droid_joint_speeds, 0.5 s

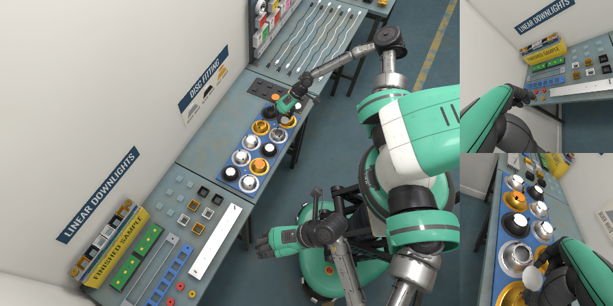R joints 63 110 -91 116 116 -27 -46, 332 -432 75, 0 0 -100, 86 51 -1, 23, tips 15 21 125, 15 73 126, 7 44 72, -10 41 63, -21 39 57. L joints 77 62 -36 128 73 -106 53, 412 220 387, 0 0 -100, -100 0 0, 96, tips 15 12 123, 21 -106 124, 4 -106 125, -13 -107 122, -28 -104 102. Torso joints 289. Base. Camera 488 451 1318, 7 -49 -87, -100 -2 -7

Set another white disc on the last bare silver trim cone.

[-0.19, -0.22, 0.18, 0.06, -0.57, 0.10, 0.65, 0.80, 0.000, 0.000, 0.000, 0.000, 0.000, 0.000, 0.000, 0.000, 0.000, 0.000, 0.000, 0.000, 0.000, 0.000, 0.000, 0.00, 0.00, 0.00, 0.00, 0.00, 0.00, 0.00, 0.00, 0.000, 0.000, 0.000, 0.000, 0.000, 0.000, 0.000, 0.000, 0.000, 0.000, 0.000, 0.000, 0.000, 0.000, 0.000, 0.000, 0.000, 0.000, 0.000]
